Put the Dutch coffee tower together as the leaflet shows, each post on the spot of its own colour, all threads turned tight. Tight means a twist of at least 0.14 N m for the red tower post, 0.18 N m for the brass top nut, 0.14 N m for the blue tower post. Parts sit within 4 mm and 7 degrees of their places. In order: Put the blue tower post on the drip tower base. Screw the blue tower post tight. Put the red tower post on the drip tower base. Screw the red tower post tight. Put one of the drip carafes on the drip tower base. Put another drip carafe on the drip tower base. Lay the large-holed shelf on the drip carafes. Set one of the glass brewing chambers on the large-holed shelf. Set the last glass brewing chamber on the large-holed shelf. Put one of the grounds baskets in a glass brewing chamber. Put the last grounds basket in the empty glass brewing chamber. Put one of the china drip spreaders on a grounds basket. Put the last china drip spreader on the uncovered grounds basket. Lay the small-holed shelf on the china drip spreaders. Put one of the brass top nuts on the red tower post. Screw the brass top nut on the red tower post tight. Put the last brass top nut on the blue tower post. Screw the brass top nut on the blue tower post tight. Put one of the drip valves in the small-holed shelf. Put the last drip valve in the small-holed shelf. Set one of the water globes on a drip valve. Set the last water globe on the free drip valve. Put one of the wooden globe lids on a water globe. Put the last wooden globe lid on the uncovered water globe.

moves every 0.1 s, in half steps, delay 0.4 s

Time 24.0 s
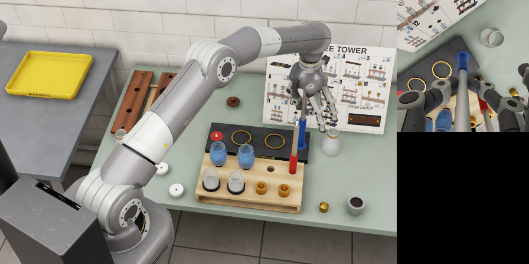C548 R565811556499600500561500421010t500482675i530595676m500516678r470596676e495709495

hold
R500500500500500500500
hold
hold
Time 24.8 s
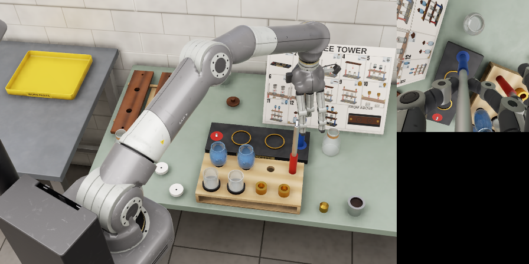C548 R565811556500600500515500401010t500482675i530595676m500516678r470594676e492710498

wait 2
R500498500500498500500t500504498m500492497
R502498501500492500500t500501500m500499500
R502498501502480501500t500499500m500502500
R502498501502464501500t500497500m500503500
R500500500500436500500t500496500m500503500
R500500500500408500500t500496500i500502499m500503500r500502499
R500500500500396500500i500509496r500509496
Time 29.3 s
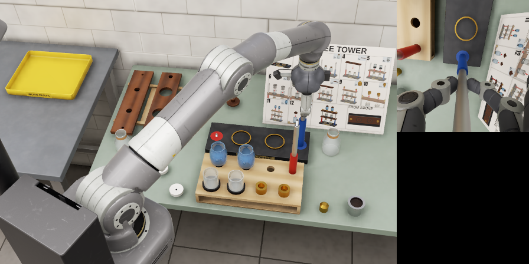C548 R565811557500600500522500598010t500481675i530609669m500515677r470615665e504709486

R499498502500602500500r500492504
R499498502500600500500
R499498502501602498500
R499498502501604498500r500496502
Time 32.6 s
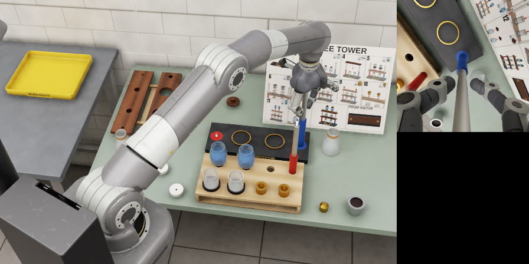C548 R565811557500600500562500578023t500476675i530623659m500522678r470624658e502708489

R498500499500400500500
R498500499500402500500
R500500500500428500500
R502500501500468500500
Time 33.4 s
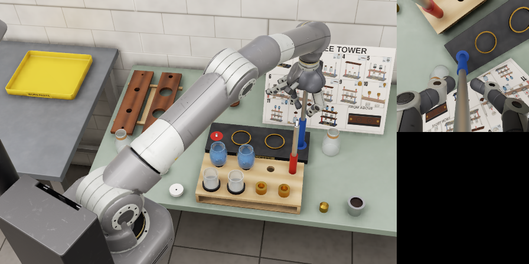C548 R565811556500600500429500570023t500476675i530622659m500522678r470625657e507709483

R500500500500502500500
R500502500500504500500i500503497m500496500
R497502500500504500500t500504500m500496500
R497502500500508500500t500504500m500496500
R500500500500516500500m500496500e503502500
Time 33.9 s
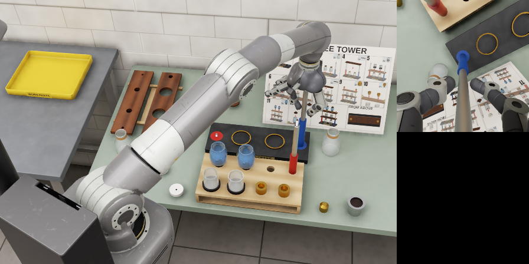C548 R565811556500600500427500568022t500476675i530622660m500522678r470625657e507709483

R500502500500544500500t500499500m500499500
R500504500500576500500t500503499i500502498m500494498r500497502
R500502500500594500500t500507497i500498501m500488495r500493506
R500502500500600500500t500509496i500494505m500486494r500493506
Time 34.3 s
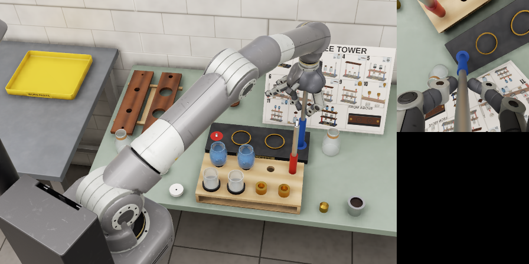C548 R565811557500600500430500571014t500480676i530621660m500517678r470625657e507709483

R500502500500602500500i500493505r500492506
R500502500500602500500t500509497i500494504m500487495r500492506
R500504500500602500500i500495503r500492506
R500504500500602500500i500493505r500492505
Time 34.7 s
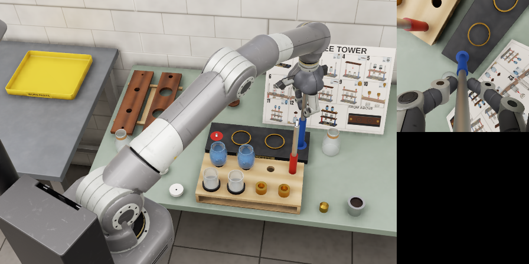C548 R565811557500600500473500596012t500480676i530619662m500516678r470622659e505709485

R500504500500602500500i500492505r500492505
R500504500500600500500r500492505
R497506500500600500500i500499501r500492505
R499506502500602500500i500498501r500492504
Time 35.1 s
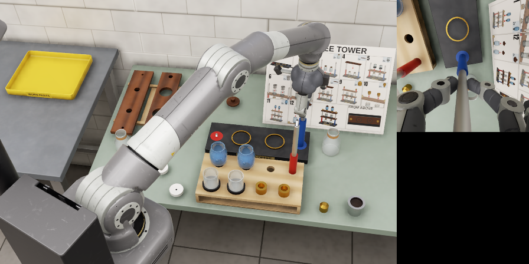C548 R565812557500600500549500587010t500481675i530610668m500515677r470613666e502708488

R499506502500602500500i500499500r500493504e492504509
R499508502502604501500i500502498r500494503
R499508502502606501500
R499508502500606500500
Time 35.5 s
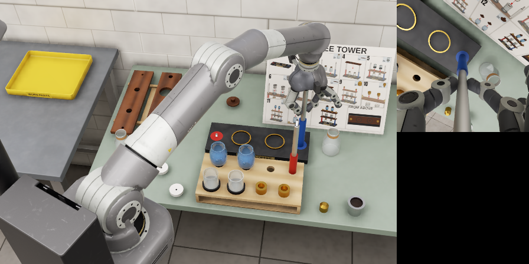C548 R565812556500600500596500527010t500481675i530604673m500515677r470604672e499708491

R499508502500606500500
R499510502500606500500
R499510502500598500500
R499510502500560500500
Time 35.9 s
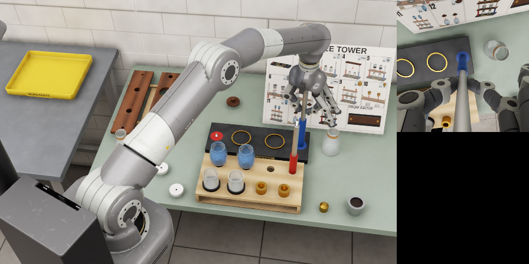C548 R565812556500600500586500450010t500481675i530600675m500515677r470596676e497709494

R499510502500520500500
hold
hold
R502502501500500500500
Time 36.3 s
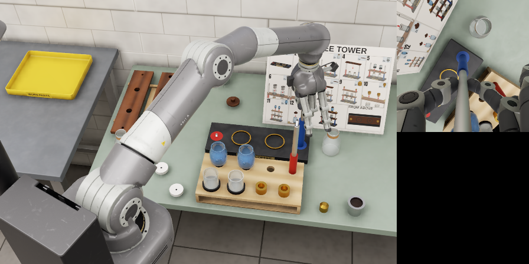C548 R565812556500600500525500403010t500482675i530601674m500516677r470595676e493710497

hold
hold
hold
R500500500500500500500
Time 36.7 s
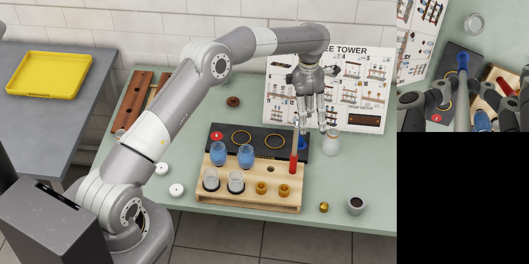C548 R565812556500600500515500401010t500482675i530601674m500516677r470595676e493710498

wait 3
R500506500500496500500t500506498i500505497m500490497
R499508502500492500500t500502499i500502499m500497499
R499508502500480500500t500499500i500500501m500501500
R500508500500466500500t500497500m500502500
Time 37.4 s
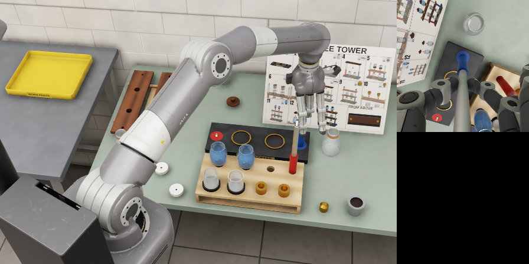C548 R565812556500600500514500401010t500482675i530601674m500516678r470595676e492710497

R500506500500446500500t500496500m500503500
R500506500500430500500t500496500m500503500
R500504500500422500500i500504497m500504500r500505497
R498504499497420500500i500510493r500513493
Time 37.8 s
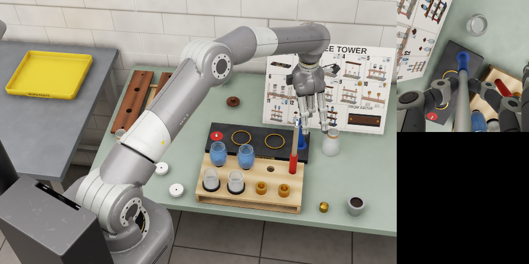C548 R565812556500600500525500403013t500481675i530602674m500517678r470595676e493710497

R498504499497422500500i500517488r500519489
R500504500500428500500t500499500i500515490r500519488
R500504500500454500500i500519485r500516489
Ri500512490r500511491
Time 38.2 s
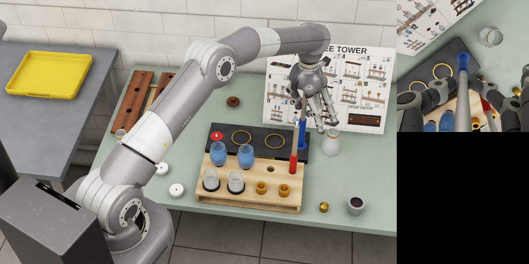C548 R565812557500600500570500429021t500477675i530601674m500521678r470597675e495709495

Rr500507494
Ri500507494
Rt500503500m500496500r500503498
R500506497t500504500m500495500
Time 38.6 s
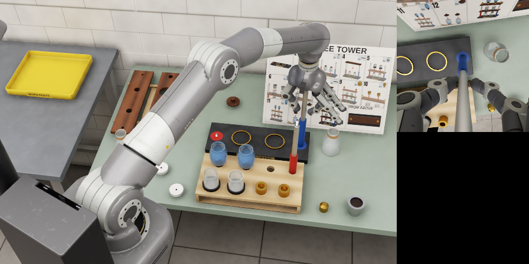C548 R565812557500600500593500464023t500476675i530617664m500522678r470619662e497709493

R500510497500502500500m500495500
R500512497t500504500m500495500
R500514497499502502500t500504500m500495500
R500516497499504502500t500504501m500500499
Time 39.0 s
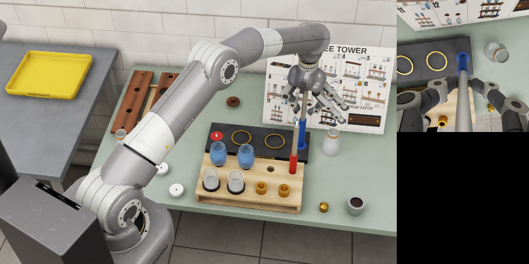C548 R565812557500600500593500464021t500477675i530623659m500521678r470625657e497709493

R500520497t500503499m500493497
R500522497500508500500t500511495i500497502m500479491r500498501
R500524497499516502500t500519490i500493506m500467483r500495504
R498524496499542502500t500523489i500490508m500464481r500492507
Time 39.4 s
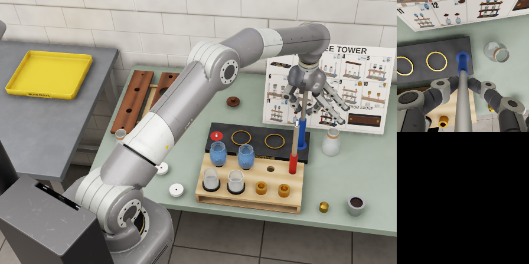C548 R565812557500600500593500462013t500481676i530624657m500517679r470623659e497709493

R497522497499570502500i500492506r500493505
R497522497500582503500i500494504m500465481r500495504
R497520497500584503500i500497502r500495503
R498520499499584502500r500494504
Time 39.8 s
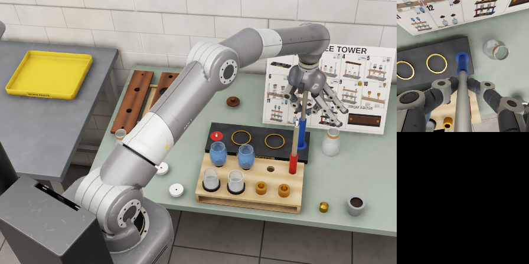C548 R565812557501600500588499452009t500482675i530618663m500515677r470617664e497709494

R497520497500580503500
R495520496500550503500i500503498r500494503
hold
R494520498499504504500
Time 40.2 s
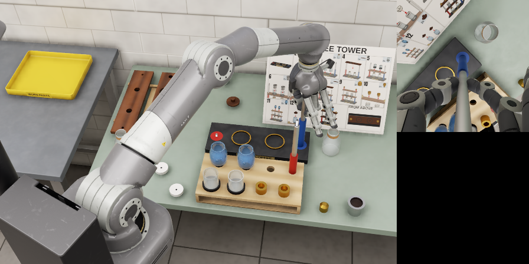C548 R565812556501600500545500411009t500483675i530606672m500515677r470610669e494710496

Ri500502498r500495503
Rr500494503
R493518496t500517493i500502499m500473487r500496502
R493506496499502504500t500506498i500503498m500490497r500501499
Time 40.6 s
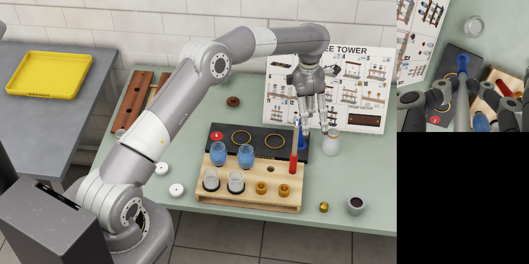C548 R566812556502600500517500401008t500483675i530606672m500514677r470603673e492710498

R494494498t500499500i500503498m500501500r500505497
R494492498500502503500t500498500m500502500
Rt500497499m500503499
Rt500497499m500503499r500501500
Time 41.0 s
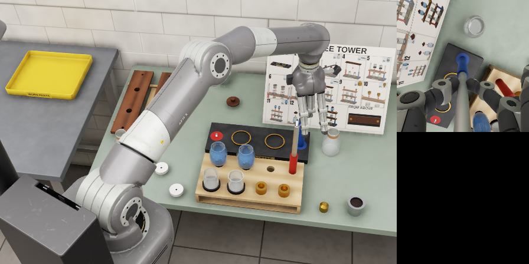C548 R566812556502600500516500401008t500483675i530603673m500515677r470598675e492710498

Rt500493500i500512492m500508500r500511494
Ri500518487r500515490
Ri500515489r500514490
R500496500t500496500i500509493m500504500r500511492
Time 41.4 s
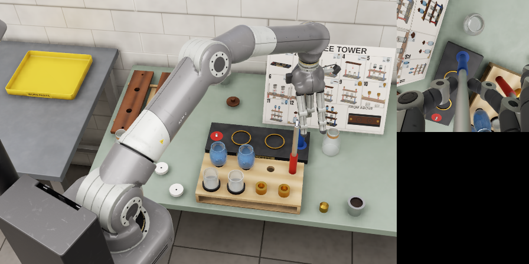C548 R565811556500600500515500401015t500479675i530602674m500518678r470603672e492709498

R500484500t500492500i500506496m500507500r500509493
R498468499500498500500t500493500i500512490r500506495
R488460495500482500500i500511491
R478458492500462500500r500501499
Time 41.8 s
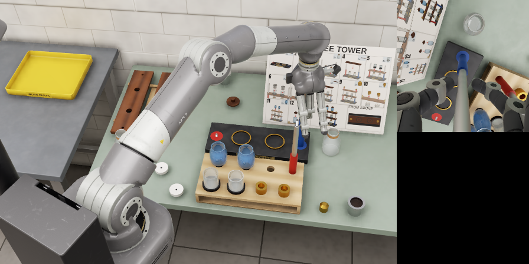C548 R565811556500600500515500401028t500473676i530613667m500525678r470617663e492709498

R473456480500440500500r500503497
R474454465499422502500
R483448449499412502500
R490442440500406500500
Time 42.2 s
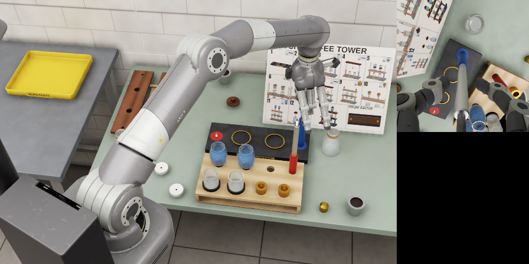C548 R563804555500600500525500403041t500467676i530623658m500531678r470622659e491705497

R491440435500402500500
R490442437499402502500
R490444437497402500500
R490448440497404500500
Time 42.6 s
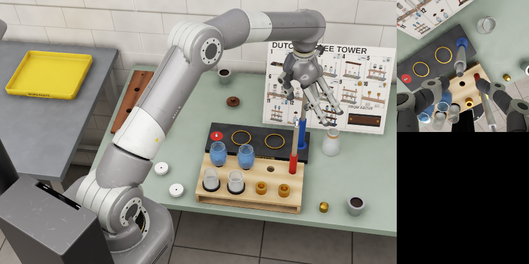C548 R559793547500600501576500435042t500466676i530624658m500531678r470622659e488691489

R490452443499412502500
R493460450499422502500
R494480466499446502500
R497504482499468502500e508496481
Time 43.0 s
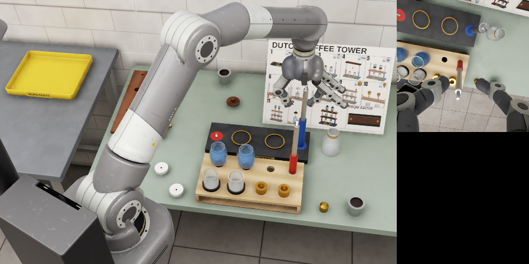C548 R556780533501600501600499505042t500466676i530624658m500531678r470622659e486675475

R498524493499486502500
R500532497
R500522500
hold
